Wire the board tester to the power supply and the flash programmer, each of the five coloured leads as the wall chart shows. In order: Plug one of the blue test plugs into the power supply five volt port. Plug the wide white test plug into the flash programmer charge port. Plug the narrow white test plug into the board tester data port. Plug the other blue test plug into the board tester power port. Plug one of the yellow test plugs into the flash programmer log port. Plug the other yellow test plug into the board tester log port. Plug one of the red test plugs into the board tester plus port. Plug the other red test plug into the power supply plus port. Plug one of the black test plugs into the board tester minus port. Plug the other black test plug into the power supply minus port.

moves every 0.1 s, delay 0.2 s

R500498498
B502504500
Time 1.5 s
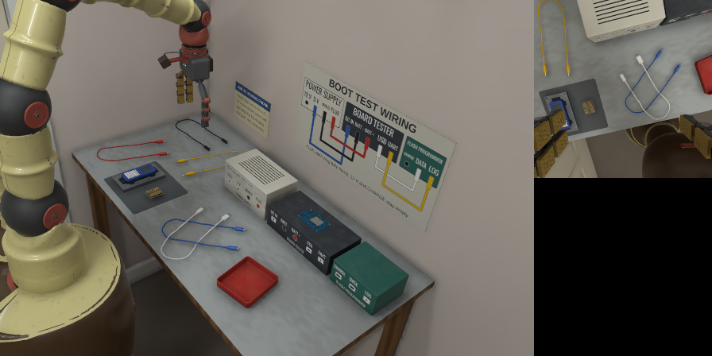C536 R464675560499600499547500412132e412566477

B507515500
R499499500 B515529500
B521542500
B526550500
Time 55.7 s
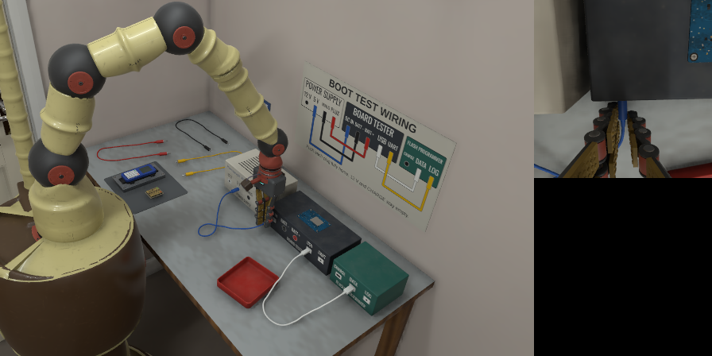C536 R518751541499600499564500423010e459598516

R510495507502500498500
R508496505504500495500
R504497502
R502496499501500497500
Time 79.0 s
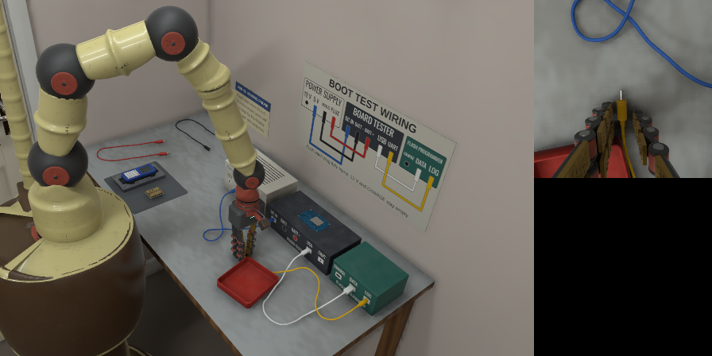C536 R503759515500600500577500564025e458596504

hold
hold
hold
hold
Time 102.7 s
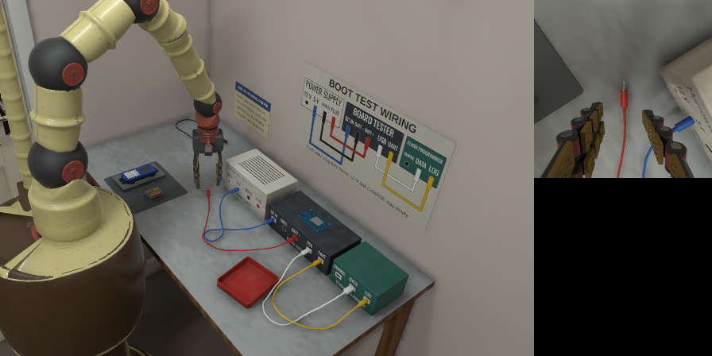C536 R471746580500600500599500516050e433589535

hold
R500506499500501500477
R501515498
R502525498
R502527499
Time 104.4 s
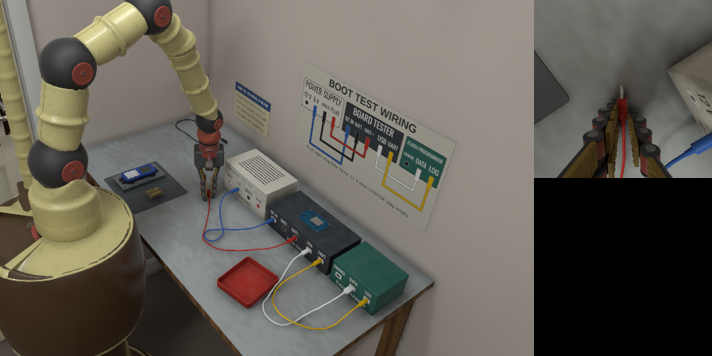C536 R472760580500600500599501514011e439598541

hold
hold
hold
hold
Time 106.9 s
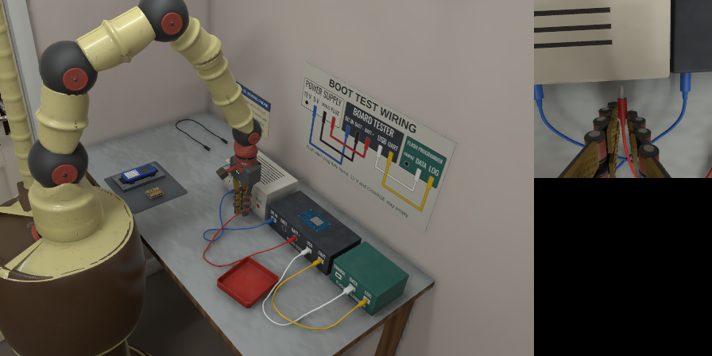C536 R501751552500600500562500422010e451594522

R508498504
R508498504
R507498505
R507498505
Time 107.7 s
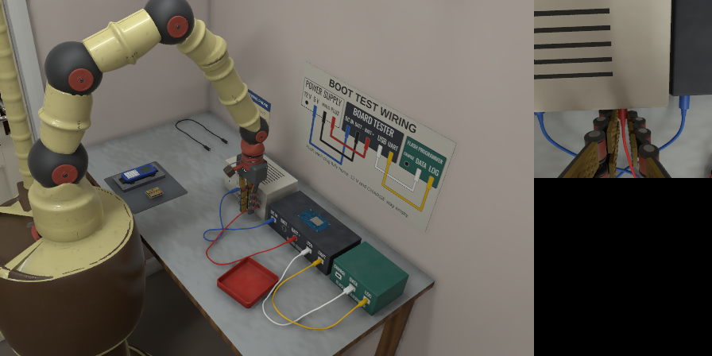C536 R506751556499600499563500423010e454596525

R510495506502500498500
R509496506504500494500
R507496504
R503496500502500497500
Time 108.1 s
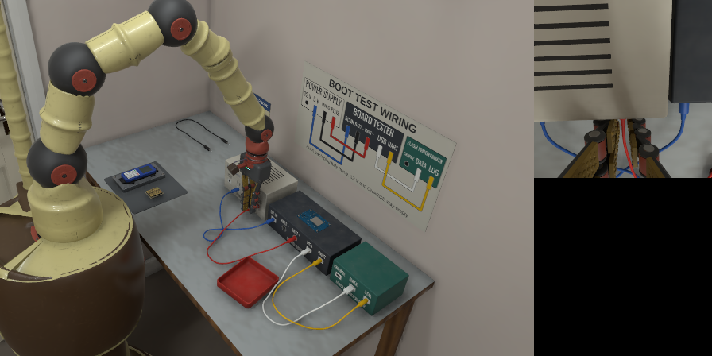C536 R506751556496600498564501423010e455597525

R500496498500500499500
R499497497500501500500
R498497497
hold
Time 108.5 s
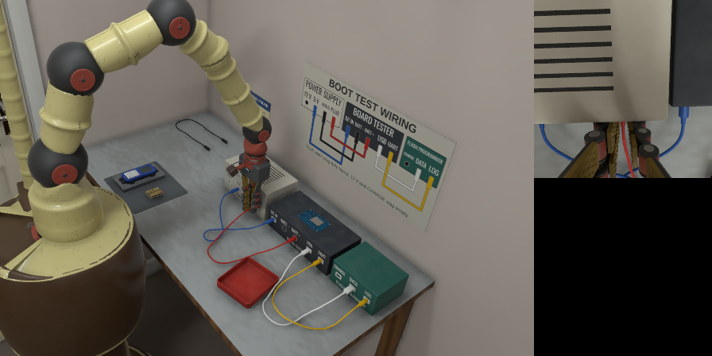C536 R507751557500600500564500423010e454596525

hold
R499497497500500500515
hold
hold
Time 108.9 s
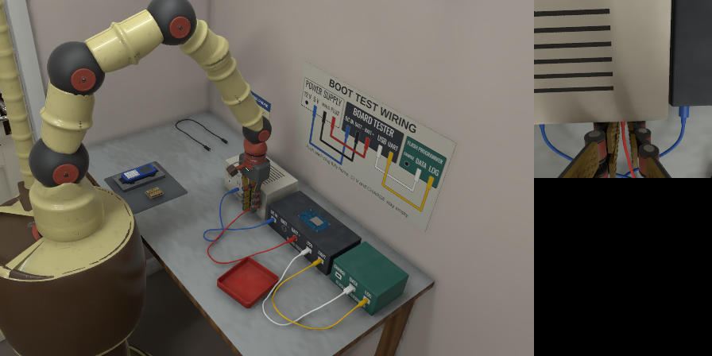C536 R507751557500600500564500423010e454596525

hold
hold
R499498498
hold
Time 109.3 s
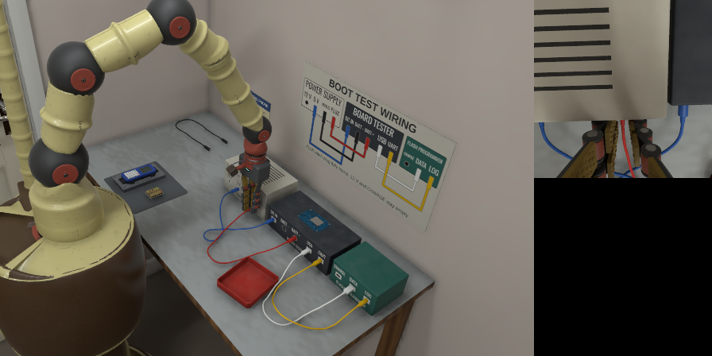C536 R507751556499600500564500423016e454596524

hold
R499494498
R497485497
R491473496500501499500
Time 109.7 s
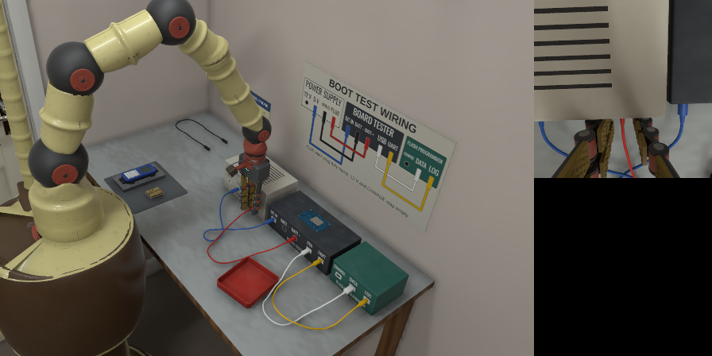C536 R507751556499600500564500423025e454596524

R482461493500502500500
R473453499500506500525
R466451510500511500500
R464461529500517500500
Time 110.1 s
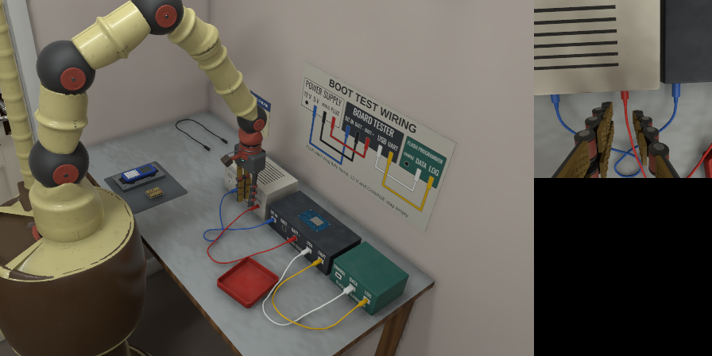C536 R502740555500600500562500422025e448589521

R468478548500522501500
R473492561500525502500
R476498566501527502500
R475499565501527501500
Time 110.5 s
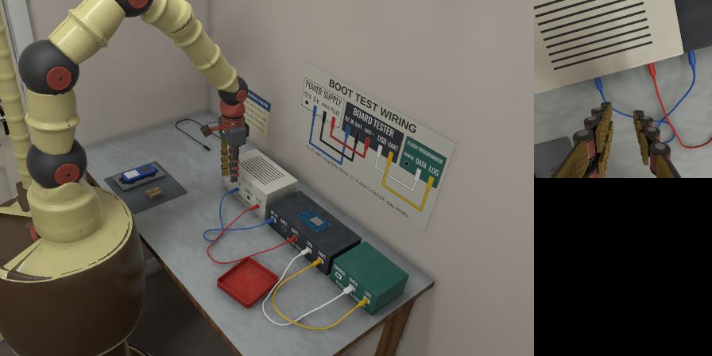C536 R489727568501600499541499409030e434581521

R474499564501527500500
R474498564502527500500
R475498565502527501500
R475498565502527501500
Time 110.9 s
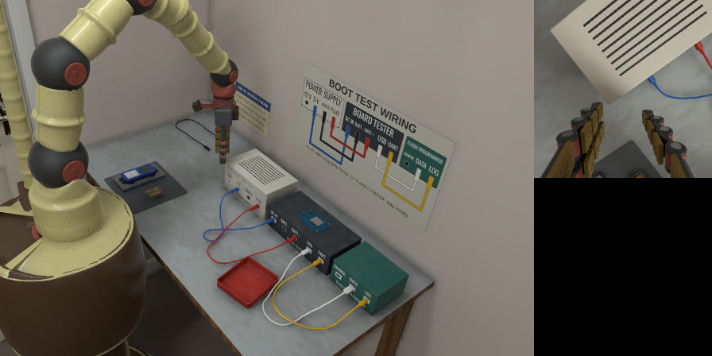C536 R480727595501600499505498400050e432585534

R475499566502527501500
R475499566502527500500
R475499565501527500500
R475503564501526500500
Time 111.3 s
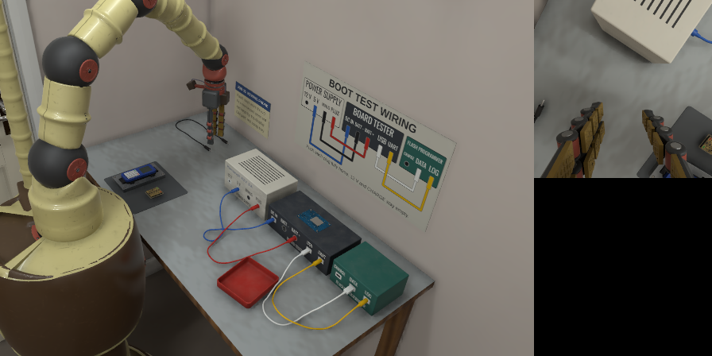C536 R470727625500600499464499407050e429593551

R475511562502526501500
R480525550502522501500
R487539532502517500500
R493543515501510500500
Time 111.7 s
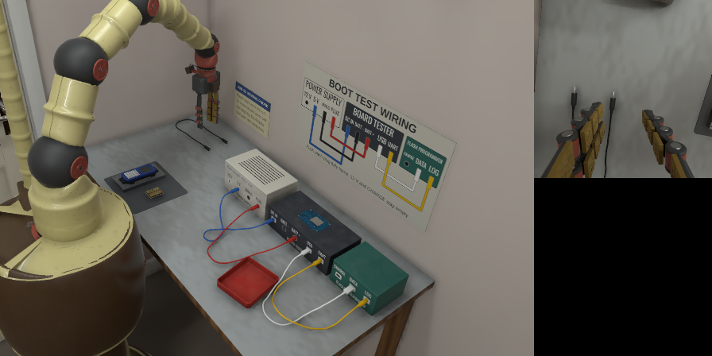C536 R461732649500600499434499425050e427605567

R497534505502505500500
R499519500502502500500
R500507498
hold
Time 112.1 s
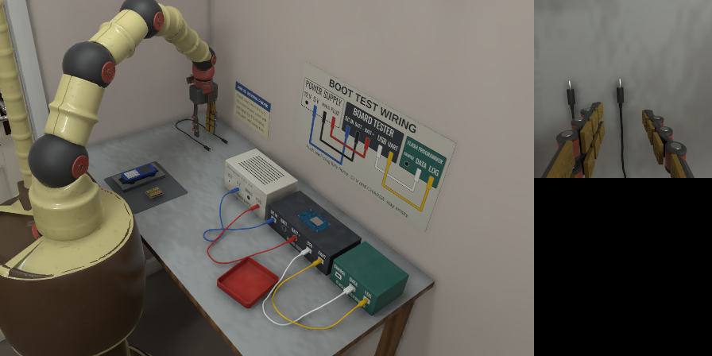C536 R460745653500600499427499432050e428614573

hold
R501507500500500500477
R502515500
R502524500
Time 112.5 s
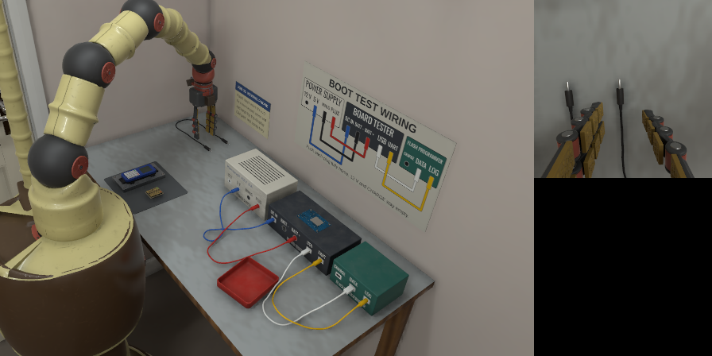C536 R460746653500600500427500432050e428615573

R501527499
R500523499
R500515498
R500505499
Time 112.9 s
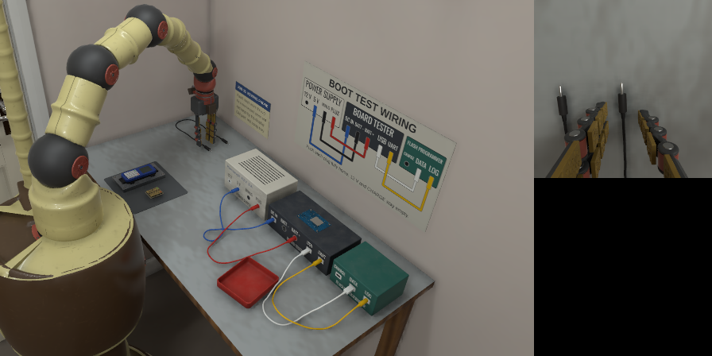C536 R461757654500600499427499432035e430621576

hold
hold
R499498499500500500473
hold
R500498499
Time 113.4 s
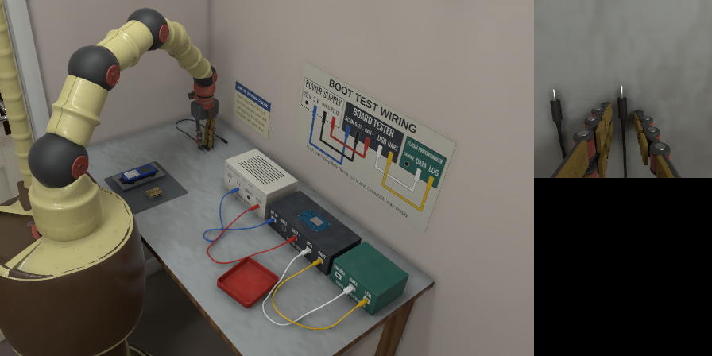C536 R461760654500600500427500432027e430623577

hold
hold
hold
hold
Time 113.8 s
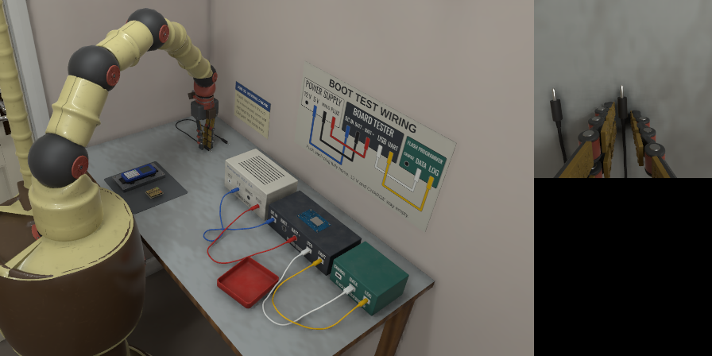C536 R461760654500600499427499432016e430623577

hold
hold
hold
hold
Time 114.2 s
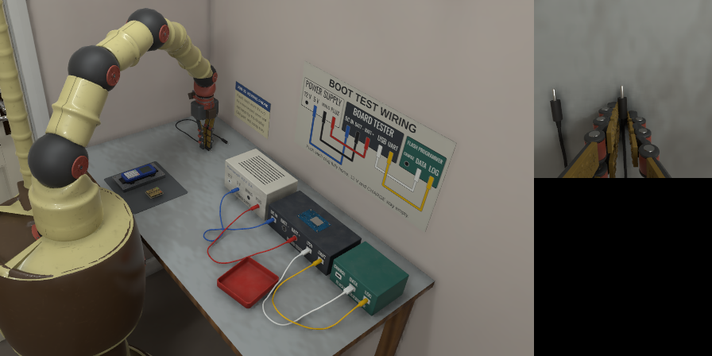C536 R461760654500600500427499432010e430623577

hold
hold
hold
R499497498
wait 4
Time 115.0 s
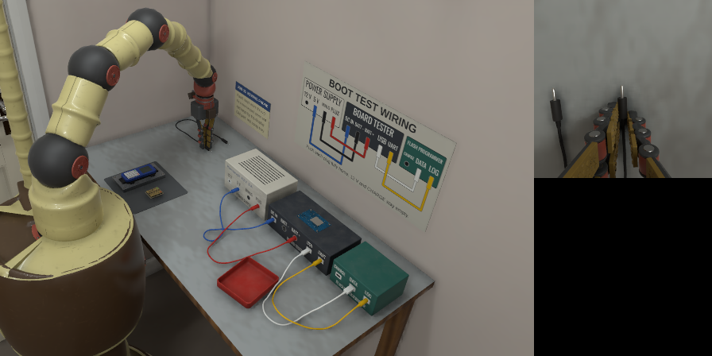C536 R461759654500600500427500432010e430623577

R500489499
R500478497
R499462492
R497451484
R496440480
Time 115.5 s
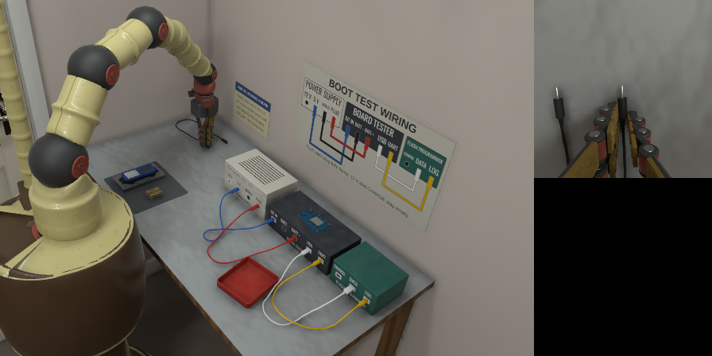C536 R461756654500600500427500432010e430621576

R495434477
R495432475
R495434472
R494438467
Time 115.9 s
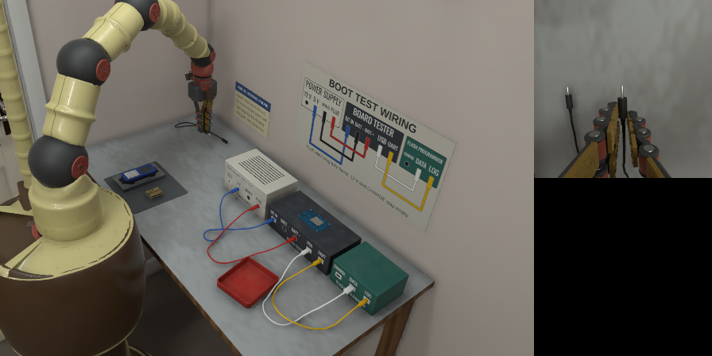C536 R460735647500600501427501432010e426604566

R493443459
R491452449
R490462441
R489475435
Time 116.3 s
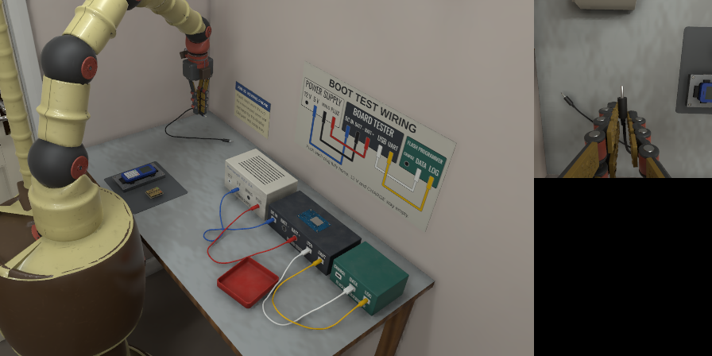C536 R457711635500600501427501432010e421587550

R489485432
R490494430
R494498429499499500500
R500499429499497500500
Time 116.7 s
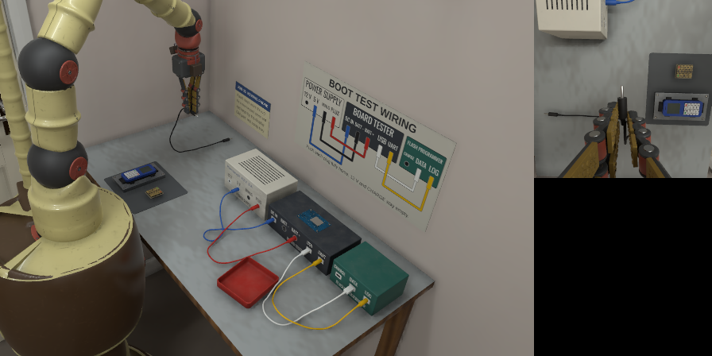C536 R452699610500600501427501432010e413574528

R508499430499494500500e487494457
R518499432498486500500
R527500435498477500500
R537500440498471499500
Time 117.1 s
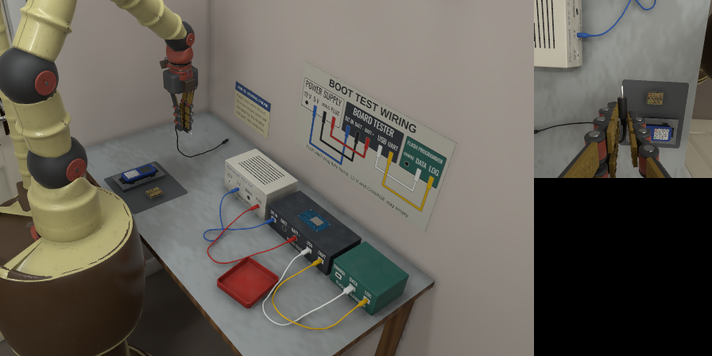C536 R452699583500600502430501429010e407569509

R544503445498469499500
R548510450498469499500
R551517455498468498500
R551527460498468498500
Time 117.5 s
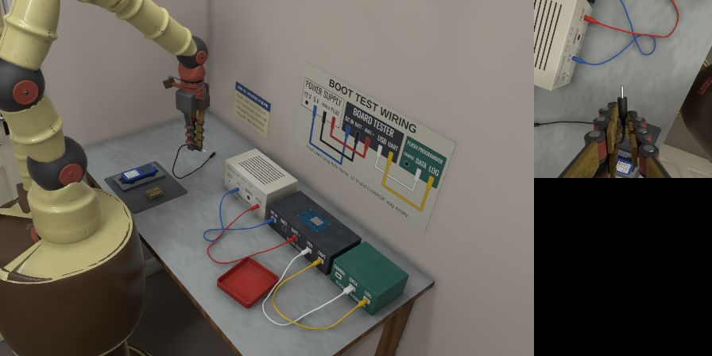C536 R464700559499600502459501409010e405568499

R550533465498468498500
R549539468499468498500
R548542472499468498500
R547544473499468498500
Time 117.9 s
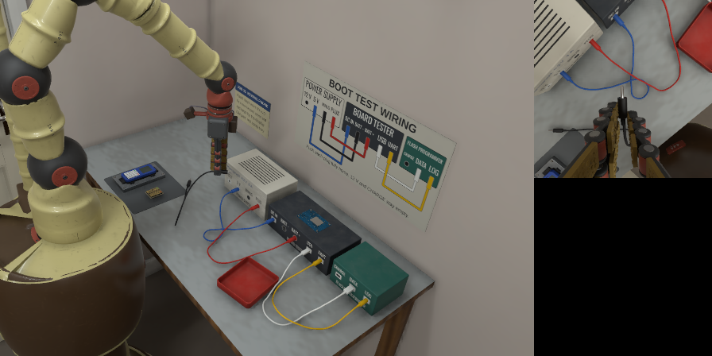C536 R484710543499600501501501400010e417571502

R546545475499469498500
R543545478500472498500
R539545481500477499500
R534543485500485499500
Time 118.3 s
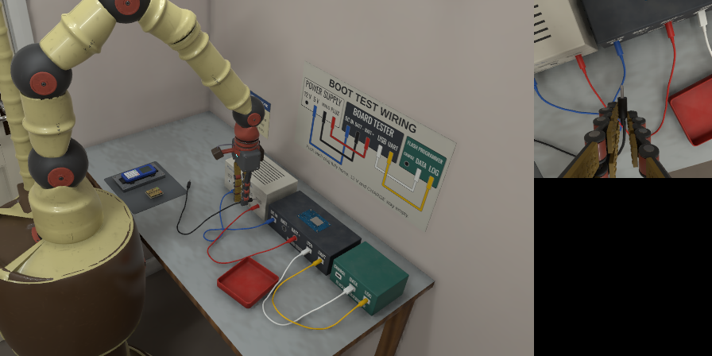C536 R503727533499600500543501410010e437580506

R529540489499491498500
R522532495
R516521500
R509509502
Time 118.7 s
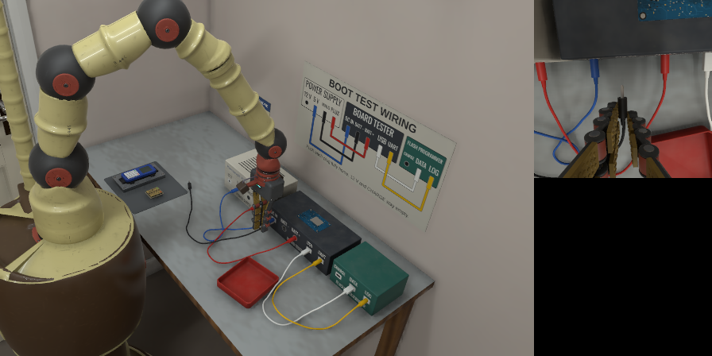C536 R517745526499600500563501422010e455592507

hold
hold
hold
hold
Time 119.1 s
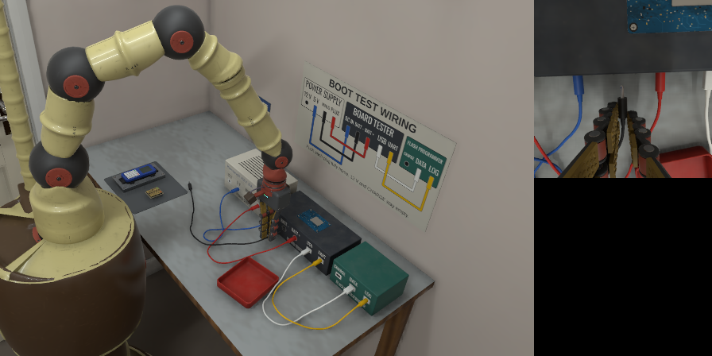C536 R521751527500600500564500423010e460597508

hold
hold
R499499500
hold
